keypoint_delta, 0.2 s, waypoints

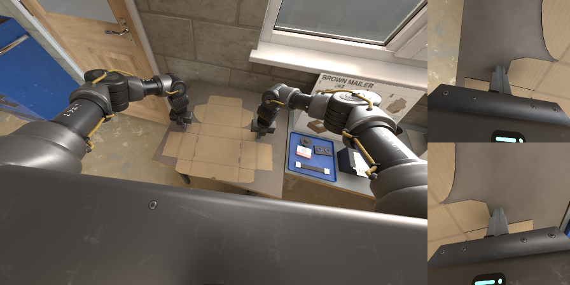R 248 713 415, 7 100 -1, 99 -7 -15, 0. L -172 713 479, -7 100 1, 99 7 -15, 0. Base. Camera 725, 0 88 47, 100 0 0

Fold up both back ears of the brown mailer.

R490501502500500500500500500 L511501498504501500496500501 B500500500
